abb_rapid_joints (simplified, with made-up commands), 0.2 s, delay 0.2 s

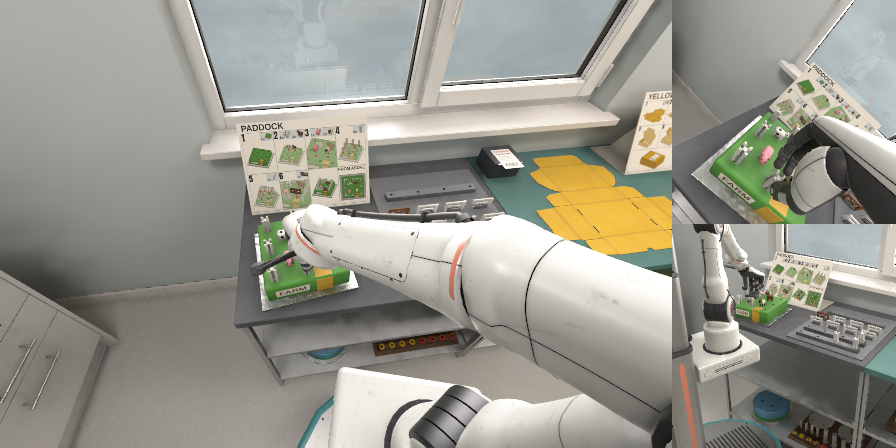R joints -45 -11 139 -45 21 45, 402 305 141, 4 -2 -100, 88 48 3, 20, tips 21 46 177, 34 88 178, 9 88 179, -14 61 79, -31 59 72. Torso joints 501. Base. Camera 17 169 744, 64 9 -76, 14 -99 0
MoveAbsJ [-45.1,-10.6,139.4,-45.4,21.1,45.2], v10, fine, tool0;
g_MoveTo 20.1;
Set_thumb [21.1,46.3,176.9];
Set_index [33.6,87.7,177.8];
Set_middle [8.7,87.5,178.6];
Set_ring [-14.1,61.2,79.4];
Set_little [-31.2,59.1,72.3];
Set_torso [500.7];
Set_base [0.0,0.0,0.0];

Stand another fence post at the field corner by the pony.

MoveAbsJ [-34.1,-17.9,141.2,-22.2,22.1,13.8], v500, fine, tool0;
g_MoveTo 48.6;
Set_thumb [21.1,32.3,176.9];
Set_index [33.6,102.2,177.8];
Set_middle [8.8,102.0,177.6];
Set_ring [-14.0,58.4,87.6];
Set_little [-30.0,56.5,81.1];
Set_base [-0.1,-0.1,0.0];
